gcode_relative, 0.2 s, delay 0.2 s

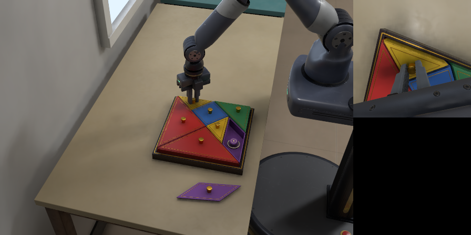R 504 139 63, 0 -1 -100, -77 -63 0, 16. Base. Camera 232 1281 1075, 21 -70 -68, -96 -27 -2

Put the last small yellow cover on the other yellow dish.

G91 G1 X0.0 Y0.0 Z0.0 A0.0 B0.0 C0.0 S30.8
